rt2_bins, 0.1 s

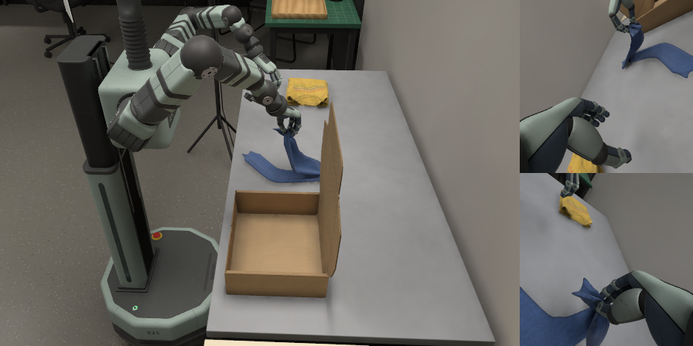R 477 8 936, -1 1 -100, 79 62 0, 1, tips 14 36 103, 18 50 105, 3 49 105, -11 44 102. L 403 307 936, -1 0 -100, -90 44 1, 60, tips 13 -3 105, 17 -76 105, 4 -76 105, -11 -76 102. Base. Camera 440 -1156 1702, -3 78 -63, 100 4 0

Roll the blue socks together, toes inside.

0 124 125 128 128 128 128 255 128 128 128 128 128 128 128 128 128 128 128 128 128 128 128 128 128 128 65 128 128 128 128 128 128 128 128 128 128 128 128 128 128 128
